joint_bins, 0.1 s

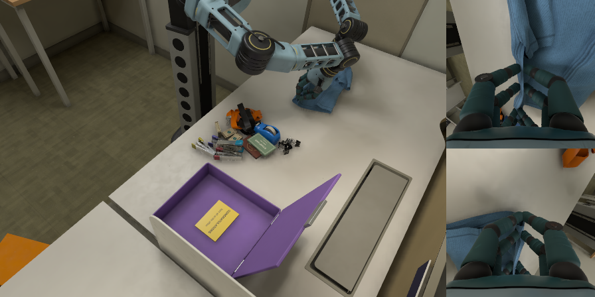R joints 72 25 -88 75 -85 98 42, 433 -117 807, -45 -1 -89, -89 -13 45, 0, tips 19 -2 131, 19 8 133, -19 6 132, -19 -8 132. L joints 73 12 -90 69 -81 89 60, 431 10 805, -40 -9 -91, 91 5 -41, 0, tips 19 9 130, 19 -7 129, -19 -7 130, -19 9 130. Torso joints 653. Base. Camera 611 -1036 1563, -31 56 -77, 88 48 0

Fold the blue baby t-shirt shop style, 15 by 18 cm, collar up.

127 124 128 119 128 127 125 0 128 128 128 128 128 128 128 128 128 128 128 128 127 123 128 116 129 130 121 0 128 128 128 128 128 128 128 128 128 128 128 128 128 128 128 128
